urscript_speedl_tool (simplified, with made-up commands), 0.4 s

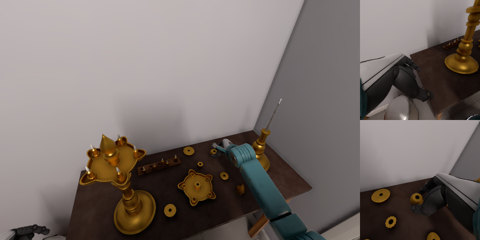R 169 578 483, -44 87 25, 49 0 87, 19, tips 15 23 124, 15 68 125, 6 45 63. L -382 526 106, 47 87 14, 28 0 -96, 48, tips 15 -4 125, 15 -90 126, 6 -44 74. Base. Head -18 38. Camera 651, 0 62 79, 100 0 0

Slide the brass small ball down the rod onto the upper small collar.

right: speedl(in_tool([0.073, 0.035, -0.223, 0.15, 0.00, -0.23]), a=5)
right: rq_move(246)
right: set_thumb([0.000, 0.000, 0.000])
right: set_index([0.000, 0.000, 0.000])
right: set_middle([0.000, 0.000, 0.000])
left: speedl(in_tool([0.000, 0.000, 0.000, 0.00, 0.00, 0.00]), a=5)
left: rq_move(128)
left: set_thumb([0.000, 0.000, 0.000])
left: set_index([0.000, 0.000, 0.000])
left: set_middle([0.000, 0.000, 0.000])
set_base([0.000, 0.000, 0.000])
set_head([0.00, 0.00])
